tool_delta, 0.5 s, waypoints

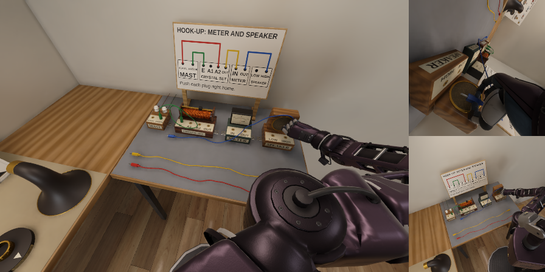R 341 445 450, 12 26 96, -99 0 13, 2, tips 15 28 90, 17 47 91, 6 38 53, -9 36 47, -18 35 43. Base. Head -46 49. Camera 558, 0 75 66, 100 0 0

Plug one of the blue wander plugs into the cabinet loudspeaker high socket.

R500500500500500500498t502506497i499494497m500500500r500500499l500500500 B500500500
